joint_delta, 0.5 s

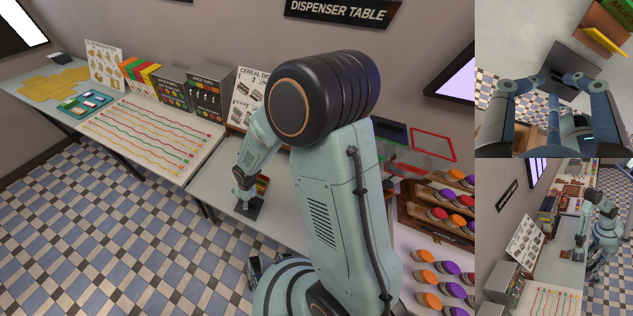R joints -24 31 129 -13 14 157, 313 154 20, -1 0 -100, -51 -86 1, 34, tips 0 -24 146, 21 13 146, -22 12 146. Torso joints 280. Base. Camera 44 204 721, 58 -4 -81, -7 -100 0

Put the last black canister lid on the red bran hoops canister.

R502540494457462538501t500501500i501500500m499500500 B500500500
